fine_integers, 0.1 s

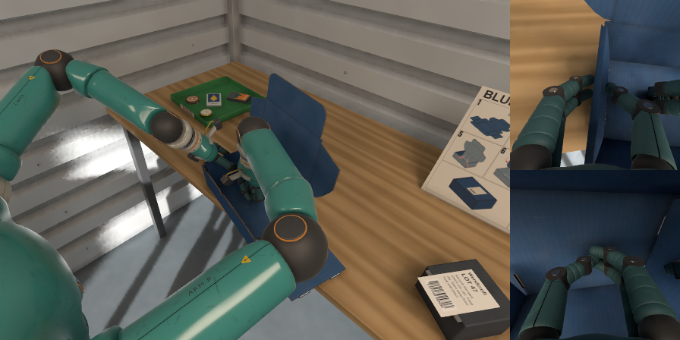R 604 2 818, 11 14 -98, 15 98 16, 0, tips 0 -1 143, 12 1 144, -12 3 146. L 627 120 853, 66 -10 -74, -15 -99 0, 15, tips 0 23 146, 12 -8 147, -12 -10 146. Base. Camera 198 -435 1424, 52 55 -65, 73 -69 0
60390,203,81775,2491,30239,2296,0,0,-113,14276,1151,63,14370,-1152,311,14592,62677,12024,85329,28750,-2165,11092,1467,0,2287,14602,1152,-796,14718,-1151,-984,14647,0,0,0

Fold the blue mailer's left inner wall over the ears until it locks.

60357,-12,80717,2461,30292,2139,0,0,807,13853,1152,-684,14114,-1152,-699,14121,62825,12049,85169,28768,-2162,11071,0,0,587,14002,1151,104,14218,-1152,116,14247,-1,-6,-1
